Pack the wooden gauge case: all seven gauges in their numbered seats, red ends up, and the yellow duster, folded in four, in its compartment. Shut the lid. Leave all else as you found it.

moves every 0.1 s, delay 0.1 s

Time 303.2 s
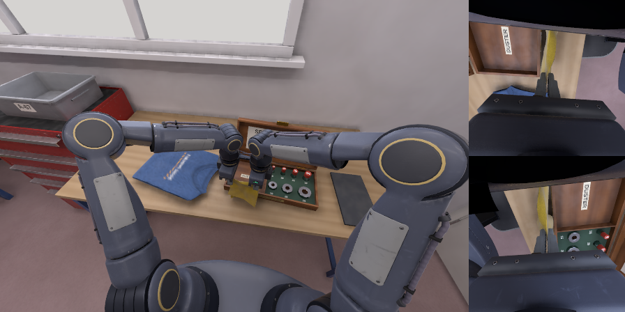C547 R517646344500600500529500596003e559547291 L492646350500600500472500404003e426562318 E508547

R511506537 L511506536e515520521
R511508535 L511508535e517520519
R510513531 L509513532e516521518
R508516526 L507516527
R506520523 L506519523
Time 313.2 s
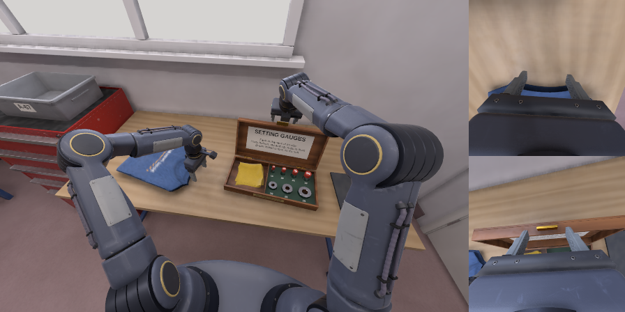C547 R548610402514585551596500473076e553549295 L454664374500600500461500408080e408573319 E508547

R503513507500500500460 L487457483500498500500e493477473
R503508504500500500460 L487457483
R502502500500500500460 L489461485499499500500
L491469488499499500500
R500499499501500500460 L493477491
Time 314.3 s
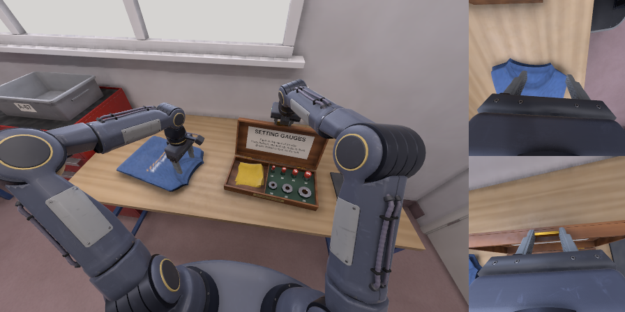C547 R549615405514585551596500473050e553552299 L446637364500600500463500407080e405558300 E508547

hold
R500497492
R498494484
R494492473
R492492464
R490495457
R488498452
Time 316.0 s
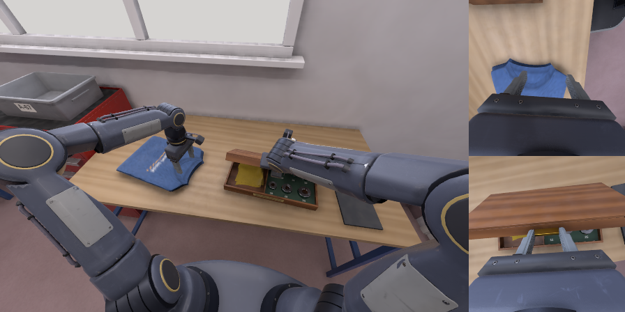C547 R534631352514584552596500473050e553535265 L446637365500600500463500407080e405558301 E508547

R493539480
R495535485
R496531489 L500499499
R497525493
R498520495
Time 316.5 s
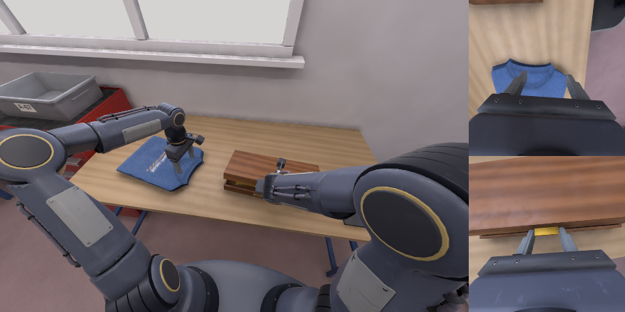C547 R532651342514584552596500473050e537537269 L446637365500600500463500407080e405558301 E508547

R498516496
R498511498e480508506
R499509498e485507505
R499506499e488505504
R499505499
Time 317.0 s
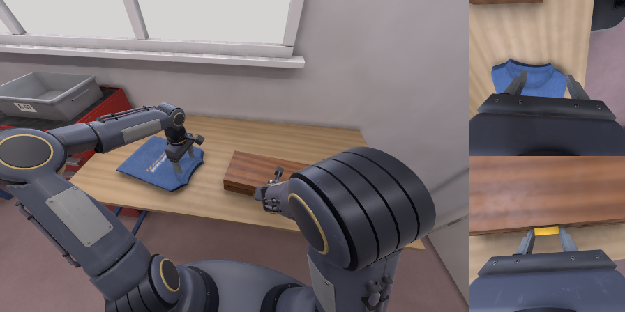C547 R531658340514585551596500473050e522541270 L446637364500600500463500407080e405558301 E508547

R499504499
R499504499
hold
hold
hold
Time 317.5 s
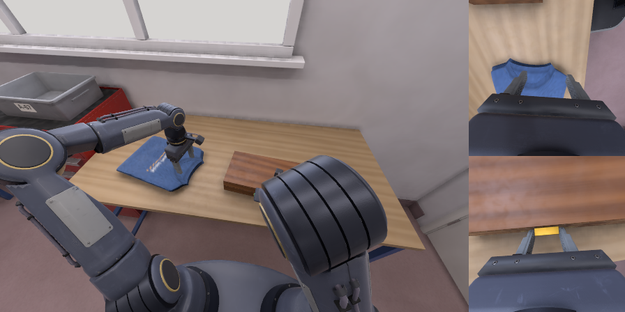C547 R531660340514585551596500473050e515544270 L446637364500600500463500407080e405558301 E508547

R500499499500500500500
hold
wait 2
R500500499500500500520
hold
hold
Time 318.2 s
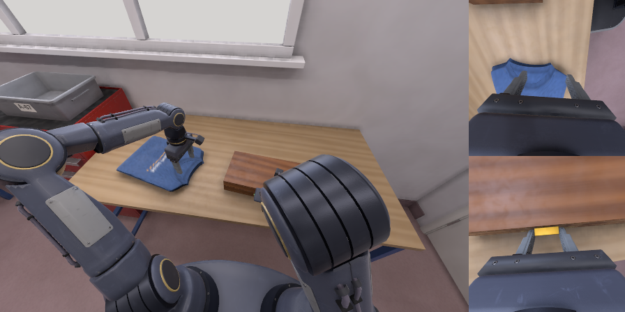C547 R531660340514585551596500473050e516543270 L446637364500600500463500407080e405558301 E508547

hold
hold
hold
R501497498
R498491494
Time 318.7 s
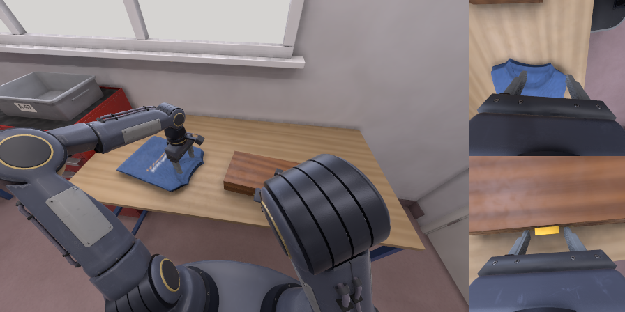C547 R531660340514585551596500473070e516543270 L446637365500600500463500407080e405558301 E508547

R496482490
R496472487
R497466484
R497464484
R497468487
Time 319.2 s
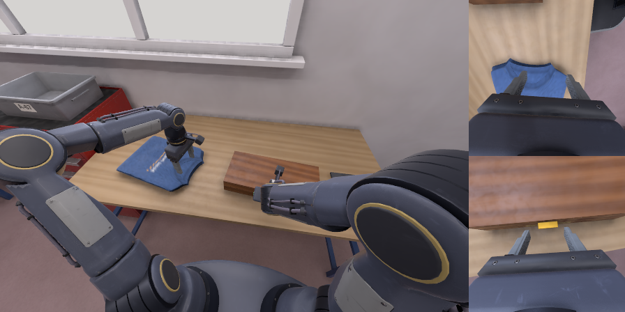C547 R529649335514585551596500473070e539535264 L446637365500600500463500407080e405558301 E508547

R498475490
R499484493
R499492497
R500497499
hold
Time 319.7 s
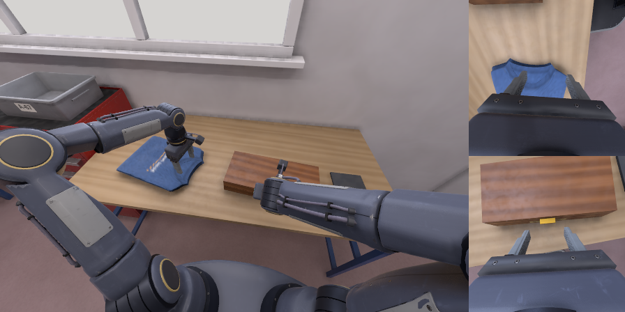C547 R528638331514585551596500473070e552534255 L446637365500600500463500407080e405558301 E508547

hold
hold
hold
R501500499
hold
hold
R501499499
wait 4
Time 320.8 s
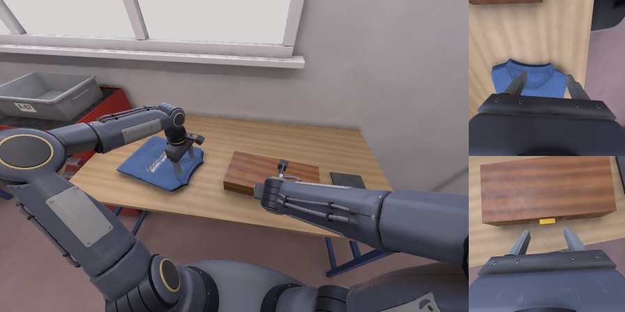C547 R528638331514585551596500473070e553534255 L446637365500600500463500407080e405558301 E508547

hold
hold
hold
hold
hold
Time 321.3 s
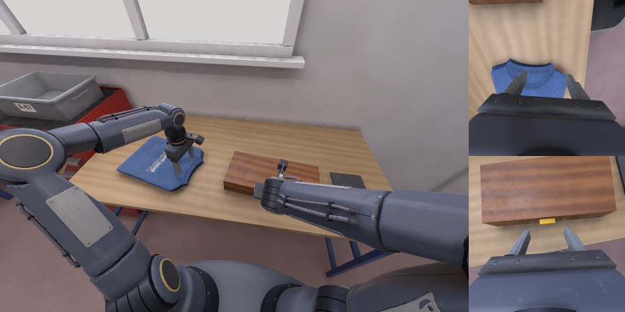C547 R528638331514585551596500473070e553534255 L446637365500600500463500407080e405558301 E508547

done
